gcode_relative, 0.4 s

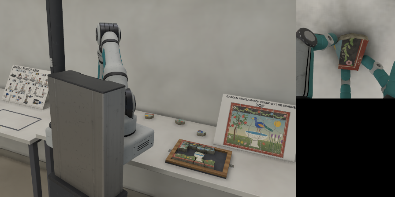R 378 406 23, 0 0 -100, 52 -86 0, 55, tips 0 -35 147, 112 -36 129, 21 29 147, -21 29 147, -111 -36 131. Base. Camera -648 -639 746, 77 55 -33, 59 -80 5

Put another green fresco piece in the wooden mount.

G91 G1 X1.1 Y-4.9 Z27.1 A0.0 B0.0 C0.0 S38.8
M100 (thumb) 0.0 5.4 -3.1
M100 (index) -5.1 1.5 4.1
M100 (middle) -2.4 -3.6 -1.9
M100 (ring) 2.7 -3.2 -1.9
M100 (little) 4.6 1.2 3.3
